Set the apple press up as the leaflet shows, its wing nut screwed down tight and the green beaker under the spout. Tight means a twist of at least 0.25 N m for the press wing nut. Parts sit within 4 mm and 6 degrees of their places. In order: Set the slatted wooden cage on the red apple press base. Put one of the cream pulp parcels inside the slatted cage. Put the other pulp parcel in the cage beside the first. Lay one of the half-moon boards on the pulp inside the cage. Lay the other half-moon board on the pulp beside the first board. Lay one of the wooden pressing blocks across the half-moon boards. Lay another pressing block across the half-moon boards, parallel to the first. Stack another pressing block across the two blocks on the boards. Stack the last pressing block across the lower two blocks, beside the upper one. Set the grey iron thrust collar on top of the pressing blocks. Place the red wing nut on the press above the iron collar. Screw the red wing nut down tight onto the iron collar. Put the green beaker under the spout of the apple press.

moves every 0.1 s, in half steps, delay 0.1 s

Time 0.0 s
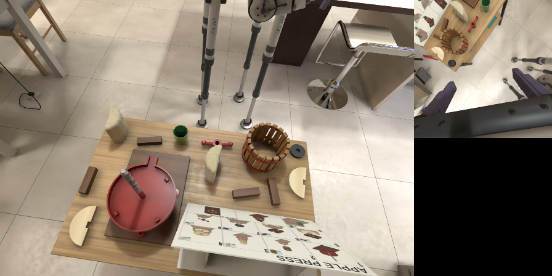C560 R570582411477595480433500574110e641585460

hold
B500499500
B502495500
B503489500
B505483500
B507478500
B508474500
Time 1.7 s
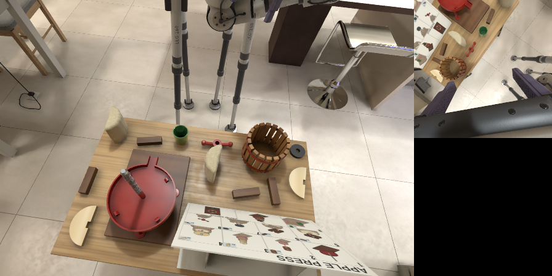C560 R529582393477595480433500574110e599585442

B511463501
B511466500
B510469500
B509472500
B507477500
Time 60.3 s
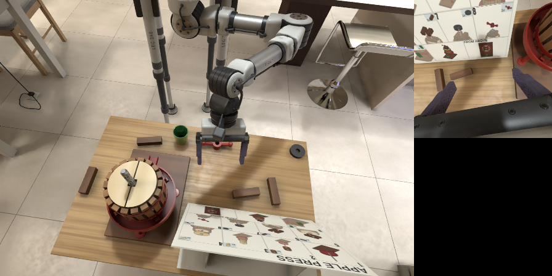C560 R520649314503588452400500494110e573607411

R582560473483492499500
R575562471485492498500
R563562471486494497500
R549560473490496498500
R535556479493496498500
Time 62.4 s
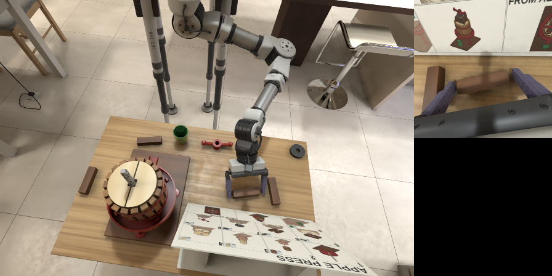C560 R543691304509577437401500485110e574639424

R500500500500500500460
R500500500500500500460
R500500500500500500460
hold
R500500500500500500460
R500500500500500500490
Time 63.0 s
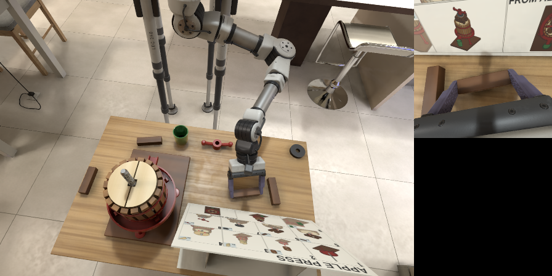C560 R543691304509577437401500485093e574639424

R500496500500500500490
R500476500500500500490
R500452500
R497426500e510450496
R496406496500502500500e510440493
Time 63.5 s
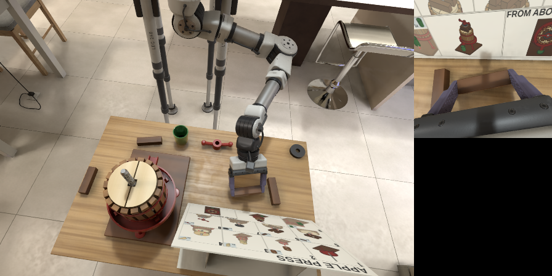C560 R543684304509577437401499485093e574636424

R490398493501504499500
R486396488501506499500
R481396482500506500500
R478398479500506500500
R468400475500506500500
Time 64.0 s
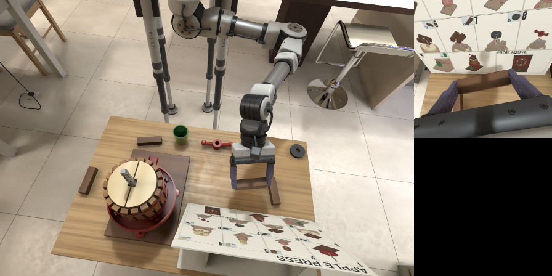C560 R540656301507578437401500489093e576620420

R461404470500506500500
R453410467500506500500
R445414464500506500500
R436422461500508500500
R428430461499508499500
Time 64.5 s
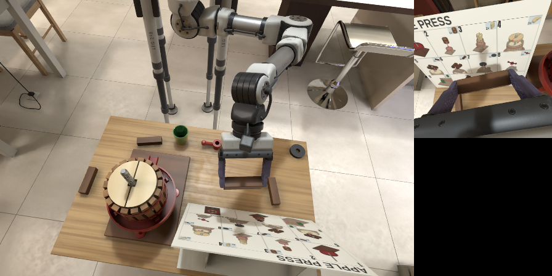C560 R527631293503578437400500495093e571606407

R418442462497508500500
R412452464499508501500
R405464468500508500500
R399474474500506500500
R395486481500506500500
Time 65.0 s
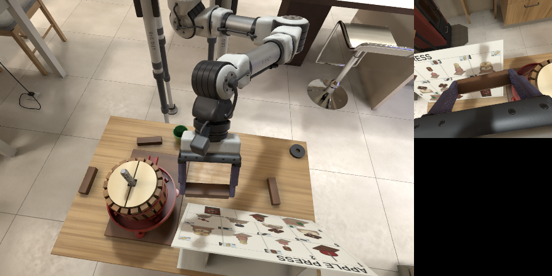C560 R504618283498578437400500502093e560596390

R393496488499508501500
R394508495497506500500
R394518503500506500500
R401524511500506500500
R412530517500506500500
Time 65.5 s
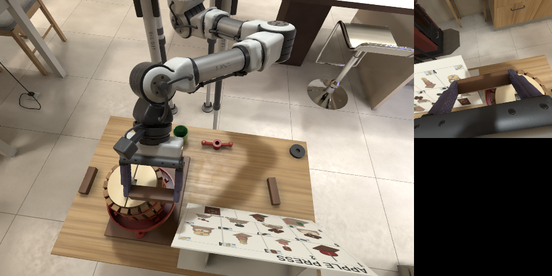C560 R475619281495578437400500508093e547592376

R429532517
R447532517
R464530514500502500500
R478524509
R491514505501502501500
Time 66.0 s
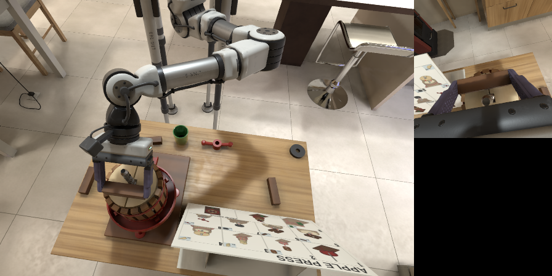C560 R460627285494577437401500510093e540593370

hold
R500498500
hold
R500500500
R501508504
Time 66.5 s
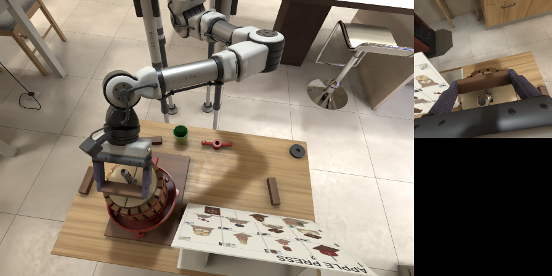C560 R459628286493578438401500511093e540594370

R503516509
R504520507
R501520504
R500516503
R500510500
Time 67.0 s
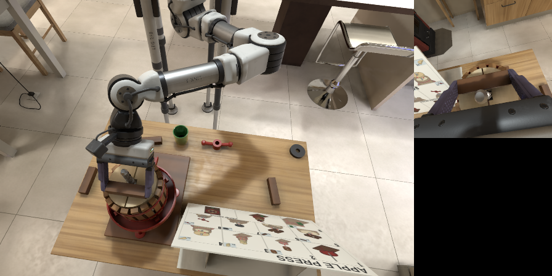C560 R459633287493578437401500511093e541596370

hold
R500502500500500500513
hold
hold
hold
hold
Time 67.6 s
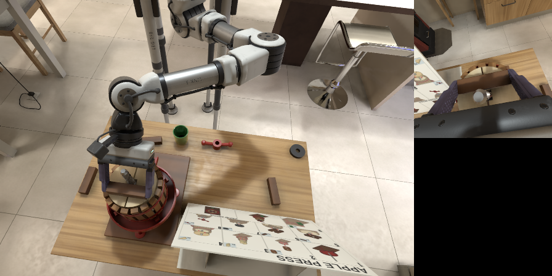C560 R460634287493578437401500511098e541596370

hold
R500498500
R500478500
R500458506
R497456535501498499500
R493470566504496499504
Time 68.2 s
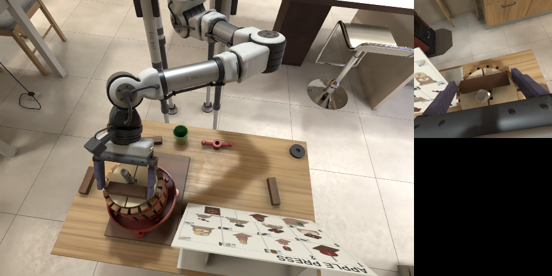C560 R460629288493578438401500511106e541594370

R491500587507494499500
R491530596510492499500
R491548599511492500500
R492556597511492500500
R492560595511490500500
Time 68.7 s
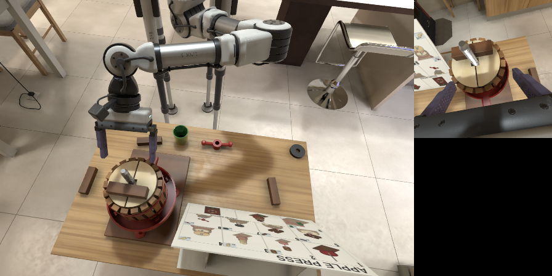C560 R457631310497581442400500506110e544590374

R491562593513490499500
R491566590513490499500
R494570588513490499500
R493574583511492500500
R493576578511492500500
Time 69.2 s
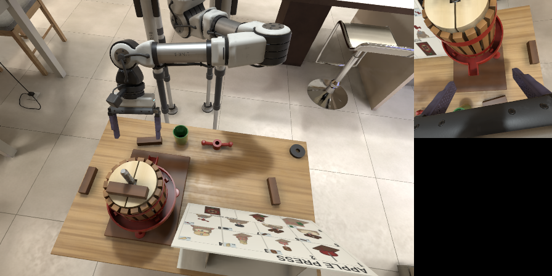C560 R455648335502587450400500496110e544592373

R493578569511492500500
R495578556510494502500
R497570541507496502500
R498560527506496500500
R497546517
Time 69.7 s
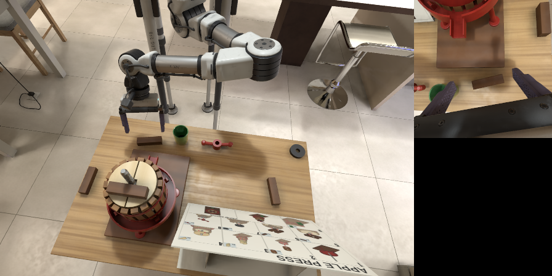C560 R454668351504590457400500490110e540600368

R498532510503498500500
R500516503
R500506500
hold
hold
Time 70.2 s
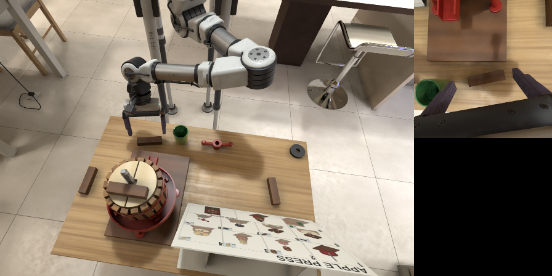C560 R453676353505591459401500488110e538605366

R499522499
R497546497
R497556497501500501500
R499554499
R499542499
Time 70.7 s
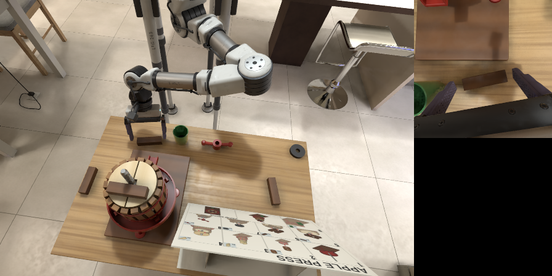C560 R453685353504591460401500488110e537609364

R500530500
R500516500
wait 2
R500500500500500500460
R500500500500500500460
R500500500500500500460
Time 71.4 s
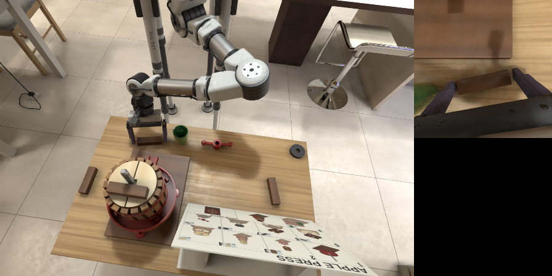C560 R453691353504591460401500488110e537614364

R500500500500500500460
R500500500500500500490
R500500500500500500490
R500496500500500500490
R500478500
R499456499
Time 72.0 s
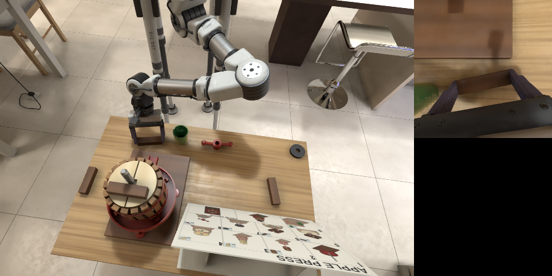C560 R453691353504591460401500488093e537613364

R500432494500502500500
R502414487500504500500
R505406476499506499500
R507406466500506497500
R507410455501508499500
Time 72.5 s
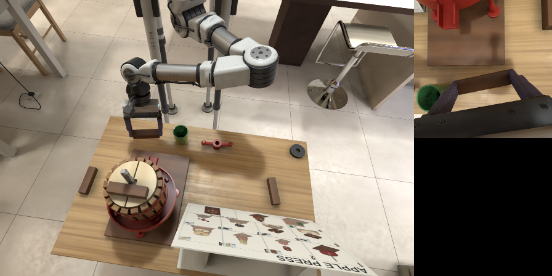C560 R453672350503591459400500491093e540603367

R508414446500510500500
R508418441499510501500
R511422435499508501500
R511426430499508499500
R511430424499510499500
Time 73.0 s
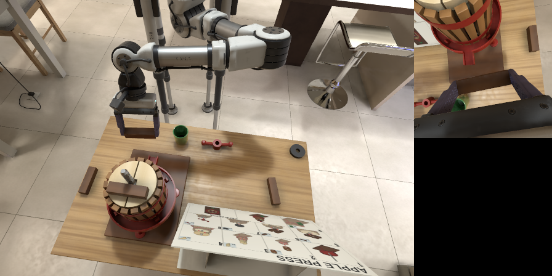C560 R455648336500592460400499499093e545594374

R511434421499510499500
R514438418497508500500
R513448420499508501500
R513458423500506500500
R512472431499504499500
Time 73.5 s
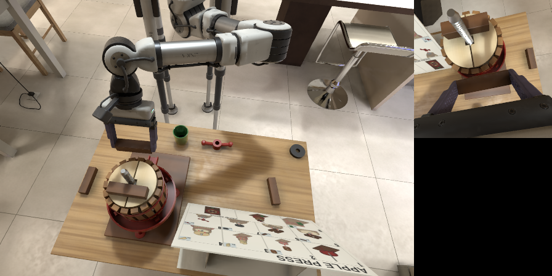C560 R459631315496592460400500508093e543590374

R509486442497504500500
R507498461
R505508476
R500508489
hold
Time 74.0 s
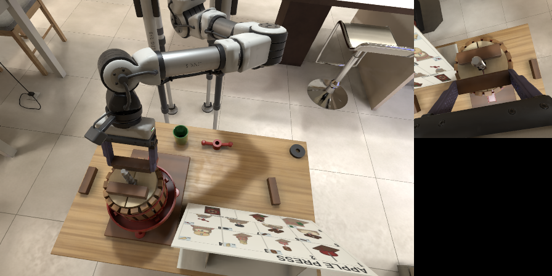C560 R461628302495591460401500511093e540591371

hold
hold
R499508496
R499516490
R497522491500502500500
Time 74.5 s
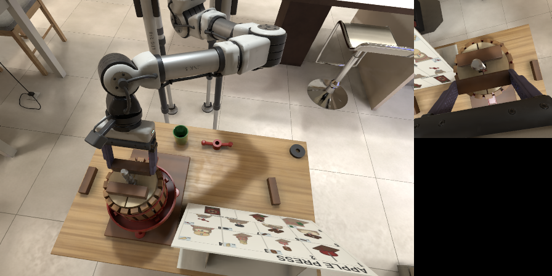C560 R461630301495591460401500511093e540591371

R499520496
R499516499
R500510500
R500506500
R500504500500500500513
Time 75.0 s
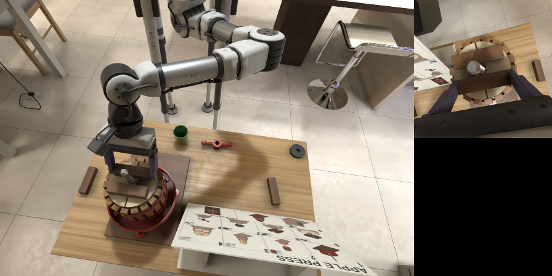C560 R461634300495591460401500512093e540593370

hold
hold
hold
R500496500
R501476501
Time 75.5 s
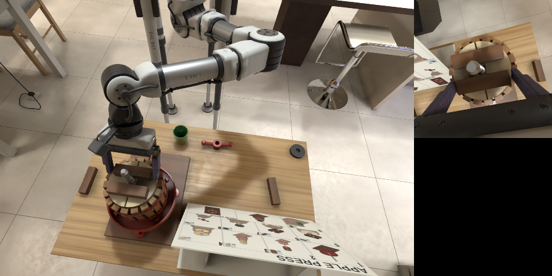C560 R461635300495591460401500512106e540594370

R507458504
R530458521497498500500
R557472540497498500460
R578500548497498500460
R586526548496496501460e577530568
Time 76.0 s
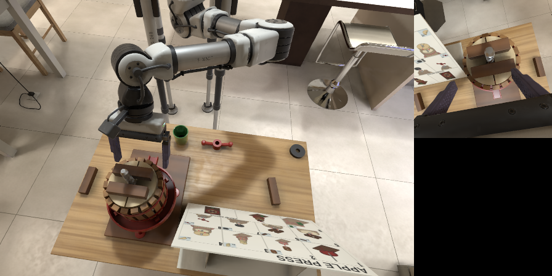C560 R469626305495590458401500511106e545590375

R590540544496496501500
R592542540494496500500
R592544534494496500460
R592544529494494500473
R595546523494494500500
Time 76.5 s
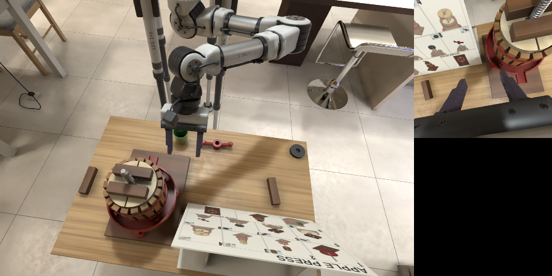C560 R494637316496588452400500507057e565600396

R597546519493494501500
R596546515492494500500
R596546512492496500500
R596548506492496500500
R598548502492494500500
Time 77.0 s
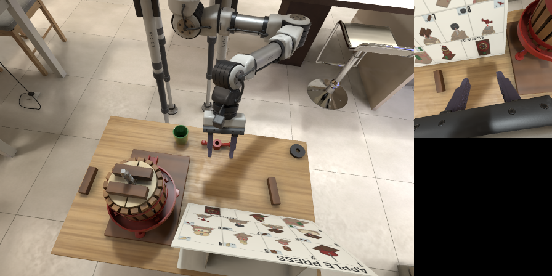C560 R520650321499584446400500502052e576612420

R598548496493494498500
R598546494493494498500
R597546489494494500500
R595548485494496500500
R591546481494496500500
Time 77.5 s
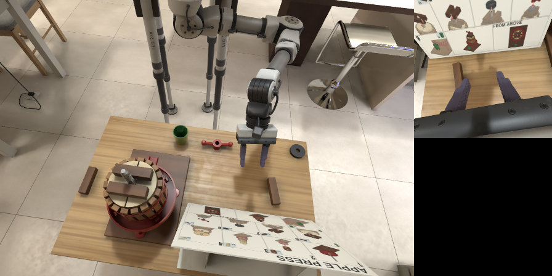C560 R546663319502581441400500497052e578624437

R586542480494496500500
R570538481494498500500
R556532484496498498500
R540524487
R526516490499498499500
